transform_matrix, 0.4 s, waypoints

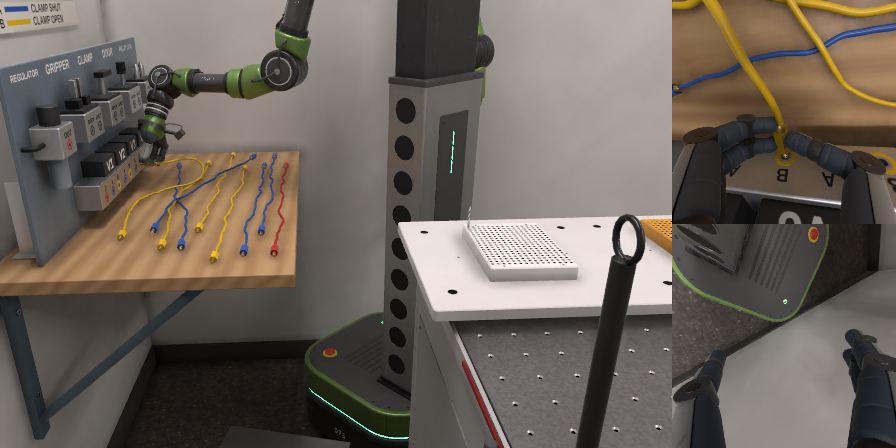R 6 -217 624, 37 16 -92, 78 48 40, 126, tips 0 -75 146, 12 74 147, -12 74 147. L 469 511 909, 26 3 -97, -59 80 -13, 4, tips 0 9 125, 12 -13 131, -12 -13 131. Base. Camera -998 1221 1346, 67 -65 -37, -70 -71 -1
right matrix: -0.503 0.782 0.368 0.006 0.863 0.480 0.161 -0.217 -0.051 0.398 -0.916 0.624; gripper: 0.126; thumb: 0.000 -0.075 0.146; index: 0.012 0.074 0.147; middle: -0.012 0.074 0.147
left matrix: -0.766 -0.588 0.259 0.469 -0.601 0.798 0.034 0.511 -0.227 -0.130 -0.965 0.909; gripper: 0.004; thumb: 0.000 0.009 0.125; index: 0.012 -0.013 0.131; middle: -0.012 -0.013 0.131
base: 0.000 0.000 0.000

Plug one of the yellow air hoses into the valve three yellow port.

right matrix: -0.500 0.783 0.370 0.006 0.865 0.475 0.163 -0.217 -0.048 0.402 -0.915 0.624
left matrix: -0.775 -0.580 0.250 0.478 -0.593 0.805 0.027 0.522 -0.217 -0.127 -0.968 0.910; gripper: 0.000; thumb: 0.000 -0.007 0.115; index: 0.012 0.003 0.121; middle: -0.012 0.004 0.121
base: 0.001 0.000 -0.001
